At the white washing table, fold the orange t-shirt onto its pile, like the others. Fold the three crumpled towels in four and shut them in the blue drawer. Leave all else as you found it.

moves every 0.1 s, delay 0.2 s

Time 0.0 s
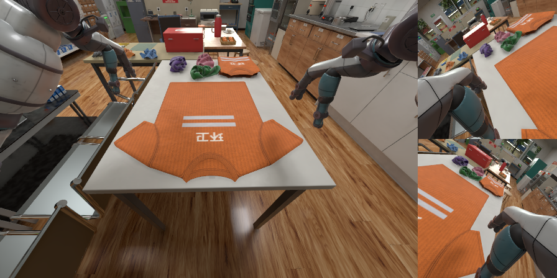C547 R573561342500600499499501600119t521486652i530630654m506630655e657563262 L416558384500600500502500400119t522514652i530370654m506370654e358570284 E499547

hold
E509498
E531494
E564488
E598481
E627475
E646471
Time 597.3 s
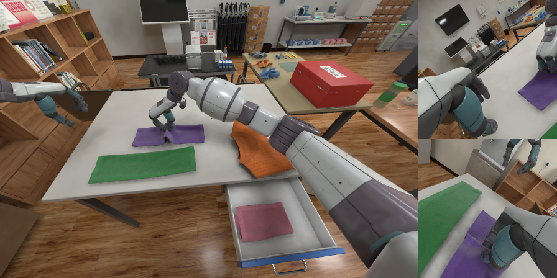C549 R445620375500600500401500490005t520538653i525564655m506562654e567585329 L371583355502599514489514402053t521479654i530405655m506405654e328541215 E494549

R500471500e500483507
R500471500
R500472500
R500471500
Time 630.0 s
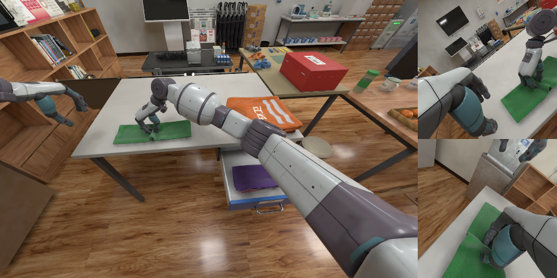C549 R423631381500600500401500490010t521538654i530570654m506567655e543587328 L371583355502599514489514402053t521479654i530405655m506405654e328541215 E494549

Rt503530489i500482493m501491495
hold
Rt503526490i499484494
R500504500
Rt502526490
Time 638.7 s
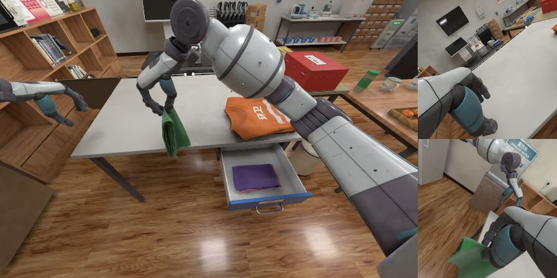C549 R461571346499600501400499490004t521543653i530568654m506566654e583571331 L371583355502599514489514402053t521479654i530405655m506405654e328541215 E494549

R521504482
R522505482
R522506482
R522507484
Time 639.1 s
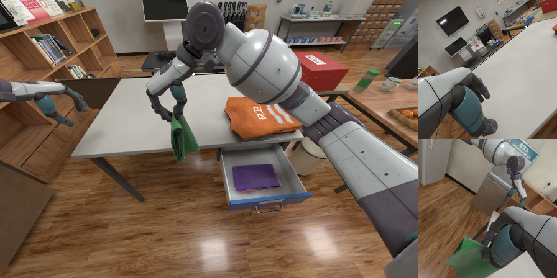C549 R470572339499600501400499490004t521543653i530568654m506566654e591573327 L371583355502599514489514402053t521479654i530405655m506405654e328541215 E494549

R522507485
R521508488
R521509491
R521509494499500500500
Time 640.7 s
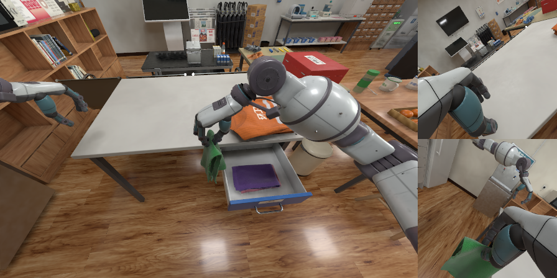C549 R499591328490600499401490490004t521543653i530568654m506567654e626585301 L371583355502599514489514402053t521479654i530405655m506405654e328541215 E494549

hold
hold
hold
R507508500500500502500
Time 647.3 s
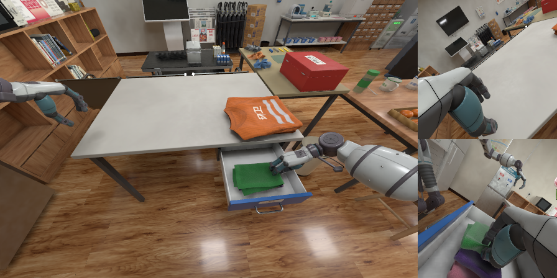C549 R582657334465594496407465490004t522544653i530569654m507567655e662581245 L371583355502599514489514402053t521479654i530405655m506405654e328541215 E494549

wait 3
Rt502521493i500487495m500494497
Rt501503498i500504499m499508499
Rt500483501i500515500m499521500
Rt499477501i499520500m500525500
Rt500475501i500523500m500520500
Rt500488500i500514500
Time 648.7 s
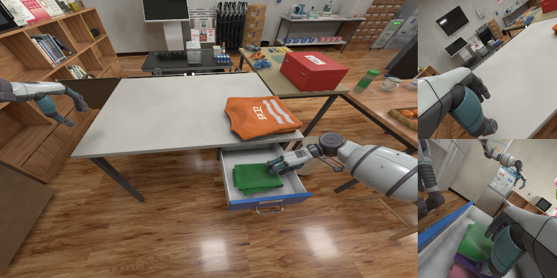C549 R582657334465594496407465490054t521521653i530594654m506595655e662581245 L371583355502599514489514402053t521479654i530405655m506405654e328541215 E494549

R501500500
R502500500500501501500
hold
R501499500
hold
R501500500
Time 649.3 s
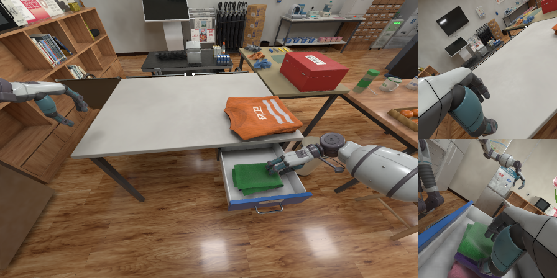C549 R583656334464593497407464491053t521522653i530594654m506595655e662581244 L371583355502599514489514402053t521479654i530405655m506405654e328541215 E494549

hold
hold
R501499500
R502496500
R504491500
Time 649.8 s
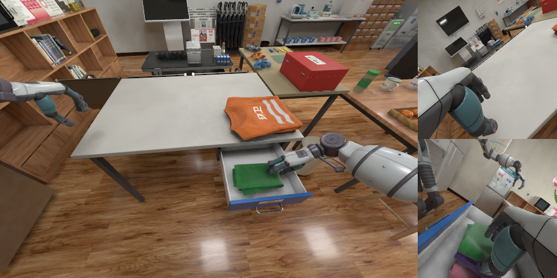C549 R583656334464593497407464491053t521522653i530594654m506595655e662580244 L371583355502599514489514402053t521479654i530405655m506405654e328541215 E494549

R505485500e505486500
R506479500e507481500
R504474500
R502472500
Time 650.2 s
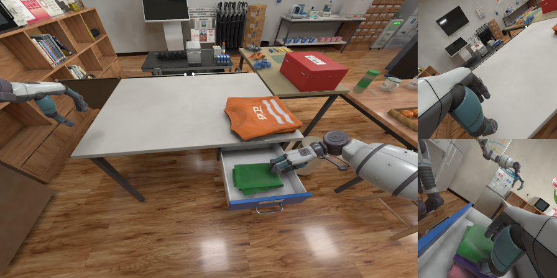C549 R585652334464593497407464491053t521522653i530594654m506595655e663578244 L371583355502599514489514402053t521479654i530405655m506405654e328541215 E494549

R498470499
R495470497
R493473496
R492476496500500500500
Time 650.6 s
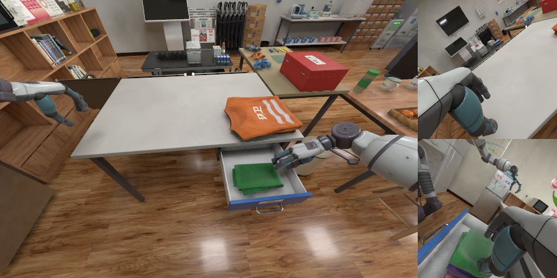C549 R585640334464593497407464491053t521522653i530594654m506595655e666570243 L371583355502599514489514402053t521479654i530405655m506405654e328541215 E494549

R492482496
R493488497
hold
R499498500
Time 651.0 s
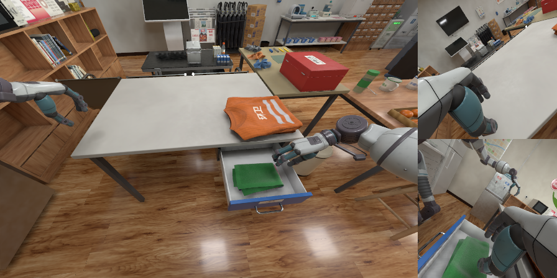C549 R582631332465593497407464491053t521522653i530594654m506595655e668563243 L371583355502599514489514402053t521479654i530405655m506405654e328541215 E494549

hold
hold
hold
Re498509498
Re497516495
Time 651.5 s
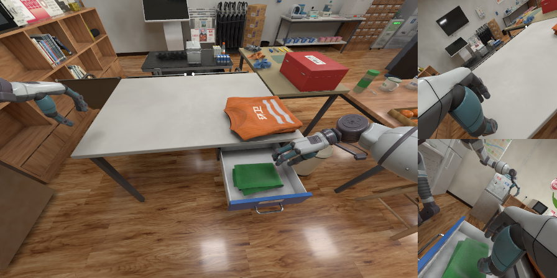C549 R581630332464593497407464491053t521522653i530594654m506595655e668562243 L371583355502599514489514402053t521479654i530405655m506405654e328541215 E494549

Re495523494
Re494525494
Re493526493
Re492527494
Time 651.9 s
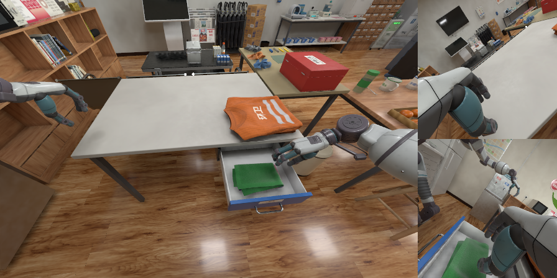C549 R581631332464593497407464491053t521522653i530594654m506595655e667568241 L371583355502599514489514402053t521479654i530405655m506405654e328541215 E494549

Re491529494
R500500499t500502500i500498500m500498500e491528493
R499500495501500500500t500505500i500495500m500494500e496514490
R499500491503501500500t500509500i500492500m500491500e502499486
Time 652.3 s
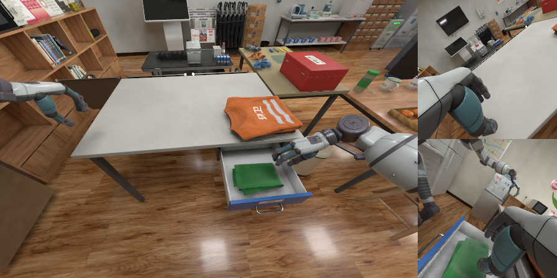C549 R581630332464593497407464491053t521522653i530594654m506595655e664578238 L371583355502599514489514402053t521479654i530405655m506405654e328541215 E494549

R499500485505502500500t500511500i500490500m500489500
R499500479507503501500t500511500i500489500m500489500
R497500475508503501500t500510500i500489500m500489500e500506460
R497500473509503501500t500510500i500489500m500489500
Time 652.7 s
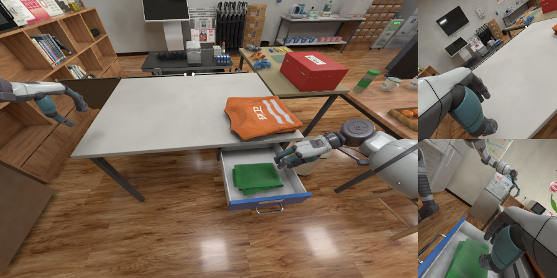C549 R581631328464593502407464491033t522531653i530585654m506584655e664581232 L371583355502599514489514402053t521479654i530405655m506405654e328541214 E494549

R497501472509503501500t500509500i500495500m500494500
R497501472509503501500t500504500i500495500m500496500
R496501473509504501500t500500499i500499500
R496500474510504501500t500503499i500496499m500497499
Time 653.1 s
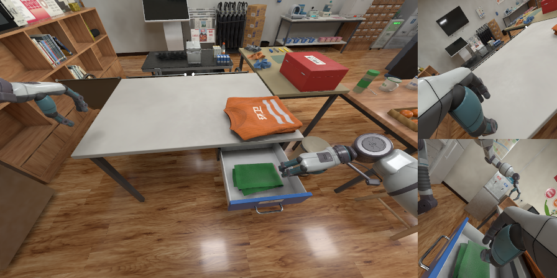C549 R580631318463592516407464491010t522543653i530574655m506573655e663585215 L371583355502599514489514402053t521479654i530405655m506405654e328541215 E494549

R496500474510503501500t500501500i500499500m500499500
R495501475509503501500t500502500i500498500m500499500e480515454
R494503475509504501500t500505499i500496499m500498499e478513454
R494506475510504501500t499500500i501500500m500501500e474514452
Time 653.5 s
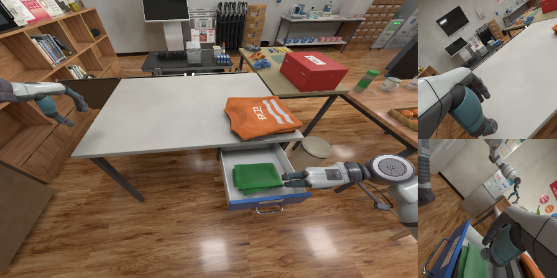C549 R578631308463588530407464490006t522545653i530571654m506571655e656593194 L371583355502599514489514402053t521479654i530405655m506405654e328541215 E494549

R494510473510504501500i500501500m500501500
R493513473510504501500
R492517474510504501500
R492519477510503501500
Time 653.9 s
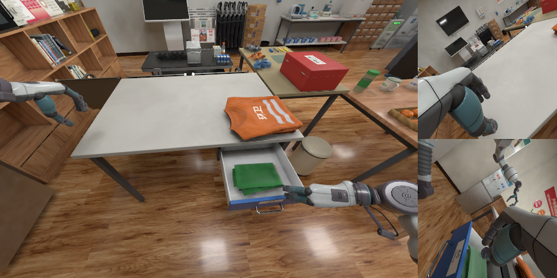C549 R576633298464582544407464491005t521545653i530571654m506571654e645598175 L371583355502599514489514402053t521479654i530405655m506405654e328541215 E494549

R492520482510503501500
R493522487509504501500
R493523492507503501500
R494523496506502501500
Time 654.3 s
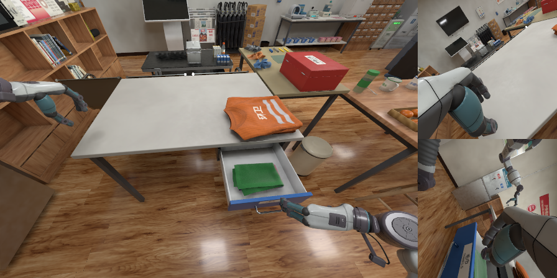C549 R573640290466574558407464490006t521545653i530571654m506571654e629604156 L371583355502599514489514402053t521479654i530405655m506405654e328541215 E494549

R495524499505502500500
R495527499504502500500
R496527499503501500500e484509496
R496525500503501501500e486509498
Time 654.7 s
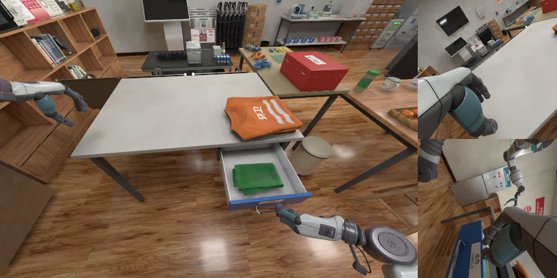C549 R571650288467569565407464491006t521545653i530571654m506571654e617609149 L371583355502599514489514402053t521479654i530405655m506405654e328541215 E494549

R497521504
R497518507
R498513509
R499509507
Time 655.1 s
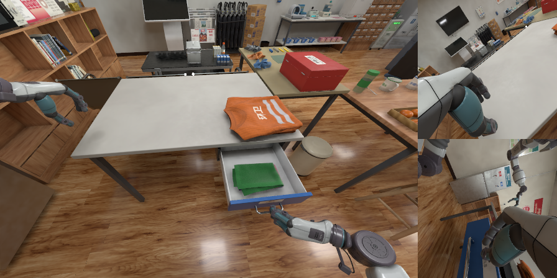C549 R569659289467566568407464491006t521545653i530571654m506571654e611614149 L371583355502599514489514402053t521479654i530405655m506405654e328541215 E494549

R500504504
hold
hold
hold
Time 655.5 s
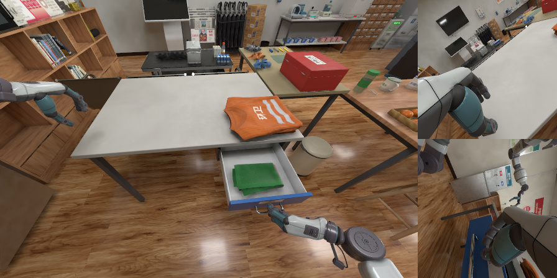C549 R569662292467566568407464491006t521545653i530571654m506571654e611616152 L371583355502599514489514402053t521479654i530405655m506405654e328541215 E494549

R500500502
R499501506
R499501510
R499500513500500499500
R499500516
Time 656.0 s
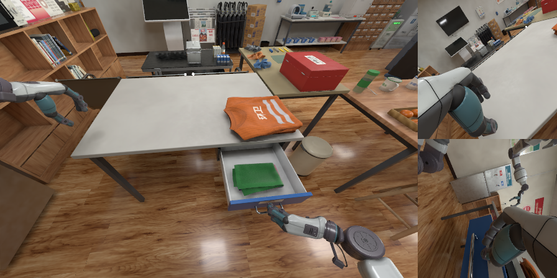C549 R569663293467566568407464491006t521545653i530571654m506571654e611617153 L371583355502599514489514402053t521479654i530405655m506405654e328541215 E494549

R499500522
R499500524501501500500
R499500524m499502502
R499500523
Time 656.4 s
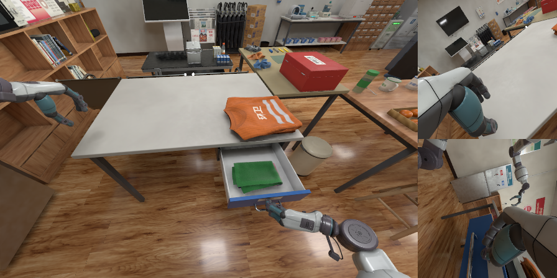C549 R568663298467566567407464490006t521545653i530571654m506570653e613620158 L371583355502599514489514402053t521479654i530405655m506405654e328541215 E494549

R499500523
R499500523m499502502
R499500523
R499500523m499502502
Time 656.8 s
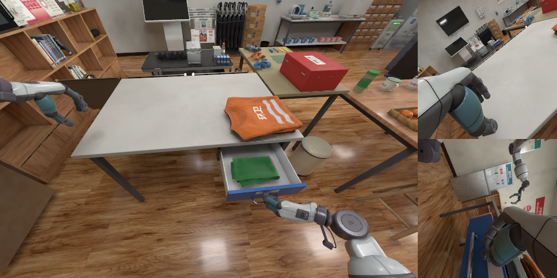C549 R567663305468566568407464490006t521545653i530571654m506571654e615623165 L371583355502599514489514402053t521479654i530405655m506405654e328541215 E494549

R499500524
R499500524m499503502
R499500524
R499500523
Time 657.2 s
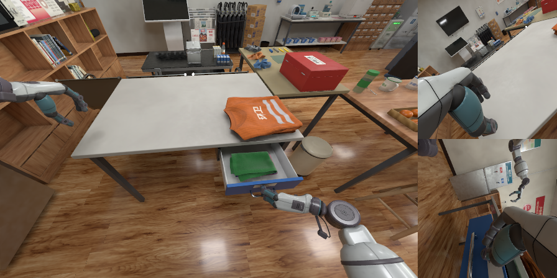C549 R566663313468566568407464490006t521545653i530571654m506571654e616626172 L371583355502599514489514402053t521479654i530405655m506405654e328541215 E494549

R500500523
R499499523
R499499523
R499499524
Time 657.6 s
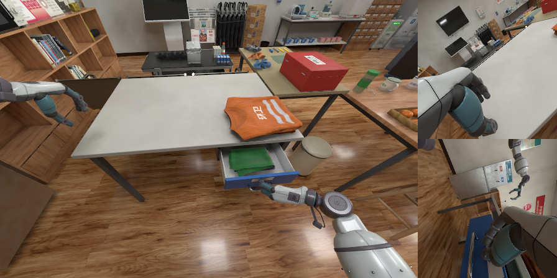C549 R566663321468566568407464490006t521545653i530571654m506571654e618629180 L371583355502599514489514402053t521479654i530405655m506405654e328541215 E494549

R499499524
R499499524500501500500
R499499523m499503502
R499499523
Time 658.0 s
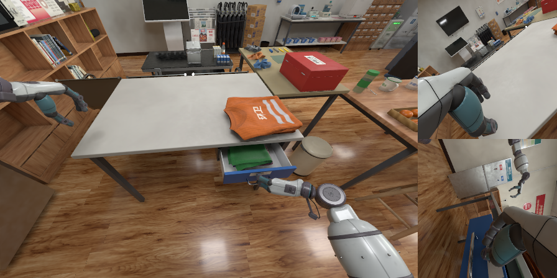C549 R565663328468566568407465490006t521545653i530571654m506571654e619632188 L371583355502599514489514402053t521479654i530405655m506405654e328541215 E494549

R499499523m500503502
R499500523
R499499524
R499500524
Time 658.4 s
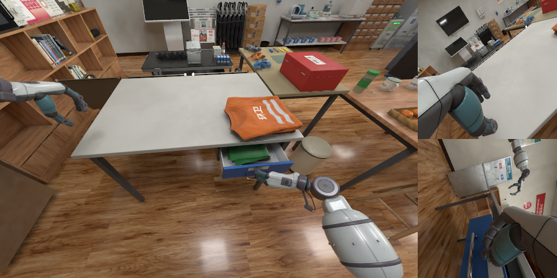C549 R564663336468566568407464490006t521545653i530571654m506571655e619633195 L371583355502599514489514402053t521479654i530405655m506405654e328541215 E494549

R499500524
R499500523
R499500523
R499500521
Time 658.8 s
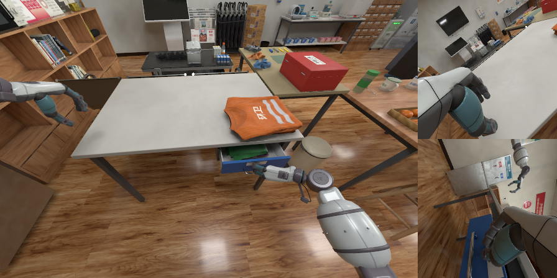C549 R563663343468566568407464490006t521545653i530571654m506571655e619635203 L371583355502599514489514402053t521479654i530405655m506405654e328541215 E494549

R499499519m499503501
R500499516
R500499513
Rm498503502
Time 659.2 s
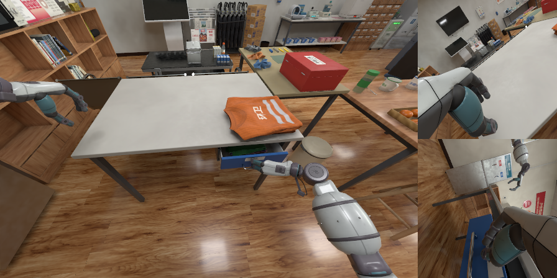C549 R563663350468566568407464490006t521545653i530571654m506571655e619636210 L371583355502599514489514402053t521479654i530405655m506405654e328541215 E494549

hold
R501499504
hold
hold
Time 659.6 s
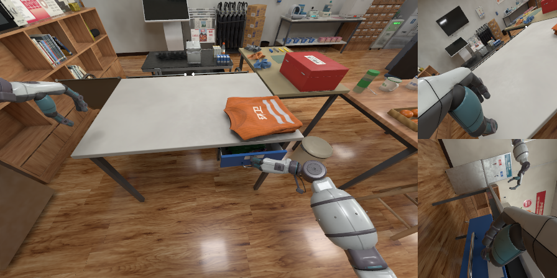C549 R562663352468566568407464490007t521545653i530571654m505572655e619637212 L371583355502599514489514402053t521479654i530405655m506405654e328541215 E494549

hold
R501499505m500502501
R501499506
R501499507
R501500508m500502502
R500500509
R500500509
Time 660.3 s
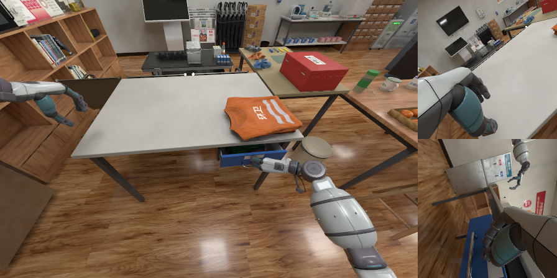C549 R562663353468566568407464490007t521545653i530571654m506572654e619637213 L371583355502599514489514402053t521479654i530405655m506405654e328541215 E494549

R500500509
R501500509
R501500509
R501500509
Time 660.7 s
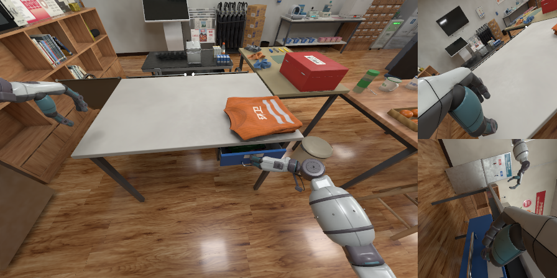C549 R562663355468566568407464490006t521545653i530571654m506571655e618637214 L371583355502599514489514402053t521479654i530405655m506405654e328541215 E494549

R500500509m499502501
R500500509
R501500509
R501500509
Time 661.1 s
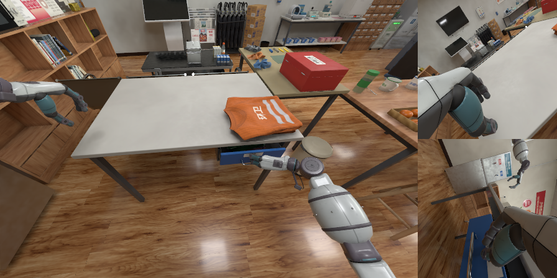C549 R562663357468566568407464490006t521545653i530571654m506571655e618637216 L371583355502599514489514402053t521479654i530405655m506405654e328541215 E494549

R501499509
R500499509m499502501
R500499509
R500499509
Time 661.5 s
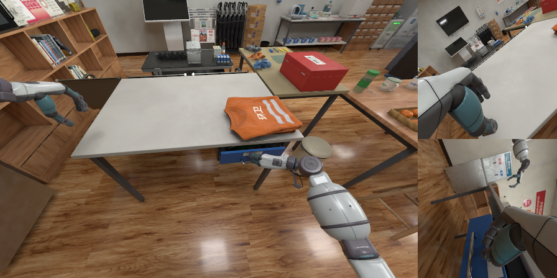C549 R562663359468566568407464490007t521545653i530571654m506572655e618637218 L371583355502599514489514402053t521479654i530405655m506405654e328541215 E494549

R501499509
R501499509
R501499509
R500499509
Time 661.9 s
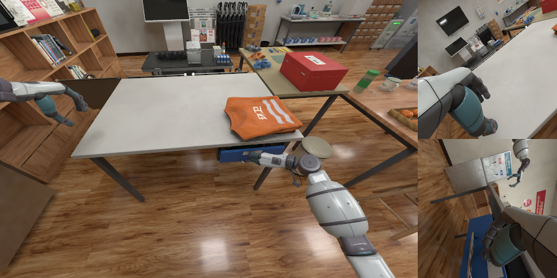C549 R562663360468566568407464490007t521545653i530571654m506572654e618638220 L371583355502599514489514402053t521479654i530405655m506405654e328541215 E494549

R501499509m499501502
R501499511
R501500500
R502500500
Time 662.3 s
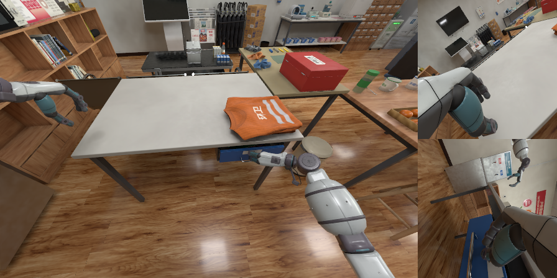C549 R561663362467566567407464490006t521545653i530571654m506571654e617638222 L371583355502599514489514402053t521479654i530405655m506405654e328541215 E494549

Rm499503502
hold
hold
hold
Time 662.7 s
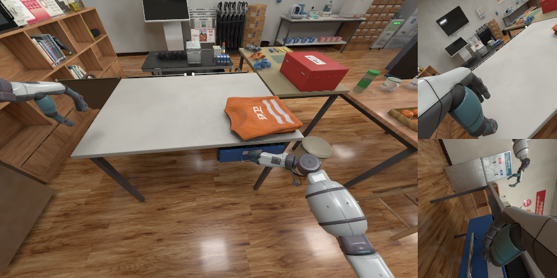C549 R561663361468566568407464490006t521545653i530571654m505571655e617638220 L371583355502599514489514402053t521479654i530405655m506405654e328541215 E494549

R502499500t500496500i500504500m500505500 Lt500502499i500498499m500498500
R502498496t500493500i500507500m500510500 Lt500506499i500494499m500494500
R502497490t500490500i500510500m500513500 Lt500509500i500491500m500491500
R502497485t500489500i500511500m501511499 Lt500511500i500489500m500489500
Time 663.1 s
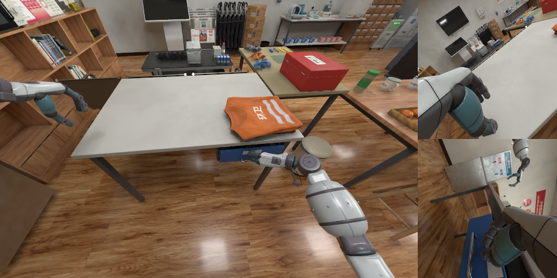C549 R562662361468566568407465491010t521543653i530573654m505574655e617638220 L371583355502599514489514402055t521479653i530405654m506404654e328541215 E494549

R503496482t500489500i500511500m501509499 Lt500511500i500489500m500489500
R503495480t500488500i500511500m500508499 Lt501511500i500489500m500489500
R503493480t501488500i500511500m500509500 Lt501512500i500489500m500489500
R503493480t501488500i500511500m500510500 Lt500512500i500489500m500489500
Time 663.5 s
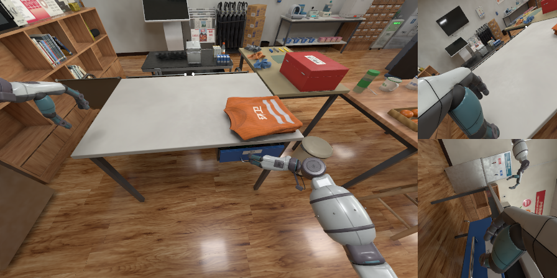C549 R563661355468566568407465491036t521530653i530586654m506588654e619637215 L371583355502599514489514402080t521492653i530391654m506391654e328541215 E494549

R503492481499500501500t500488500i500512500m500511500 Lt500512500i500493501m500489500
R503492481497500501500t500488500i500512500m500512500 Lt500511499i500491500m500489500
R504491482497499500500t500488500i500511500m500512500 Lt500508498i500492499m500490500
R504489482497499499500t500489500i500511500m500511500 Li500493499m500494500
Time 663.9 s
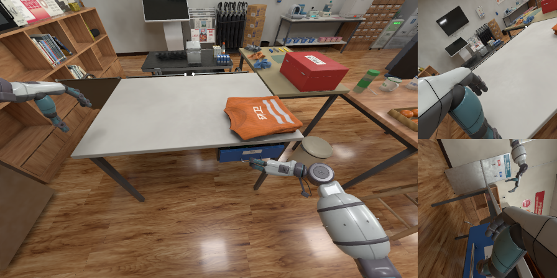C549 R564658346468566568407464492064t521516653i530600654m506600654e621635207 L371583355502599514489514402109t521508653i530378655m506377655e328541215 E494549

R504488482498499500500t500489500i500511500m500511500
R505488482497499500500t500489500i500511500m500511500
R505488483497498500500t500488500i500509500m500511500 Lt500501500
R505487484497498500500t500491500i500511500m500511500
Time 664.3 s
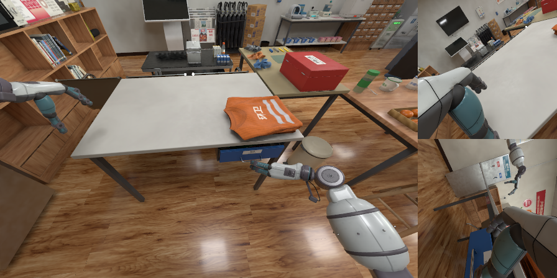C549 R566654339468569565407464492092t521502653i530615654m506614654e625631201 L371583355502599514489514402119t521513652i530371654m506370655e328541215 E494549

R505486484498499500500t500490499i500507500m500511500
R505487484498499500500i500504500m500507500
R505486484497499500500i500503499
R505486485497499500500
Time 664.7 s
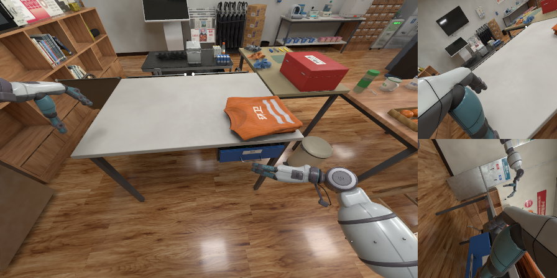C549 R568648332467572562407464492119t521489653i530627654m506628654e628627196 L371583355502599514489514402119t521514652i530372654m506370655e328541214 E494549

R506486485497498500500
R505486486496498500500
R505485486496498500500
R505485486495498499500
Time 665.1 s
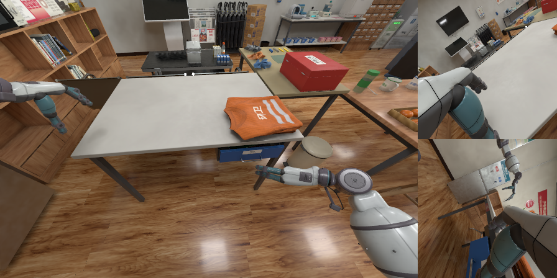C549 R570643325466574558407464491119t521486652i530627654m506630654e632622192 L371583355502599514489514402119t521514652i530372654m506370655e328541215 E494549

R506485487496498499500
R505484487496498500500
R506484487496499500500
R506484487495499500500
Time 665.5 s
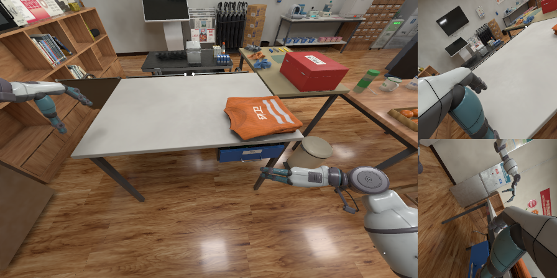C549 R572637320465578552407464491119t521486652i530627654m506630654e637617190 L371583355502599514489514402119t521514652i530372654m506370655e328541215 E494549

R506484488495498500500
R505483488496498500500
R505483489496498499500
R506483489496498499500
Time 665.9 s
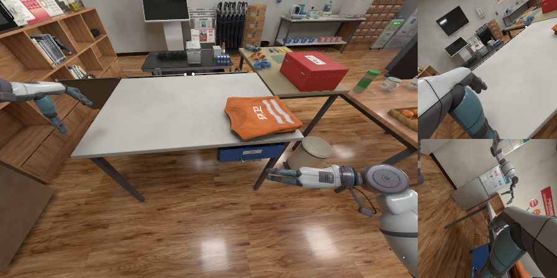C549 R574630314464581547407464492119t521486652i530627654m506630654e640613188 L371583355502599514489514402119t521514652i530372654m506370655e328541215 E494549

R506484490496498500500
R505486491496499500500
R503489494497499500500
R502492496
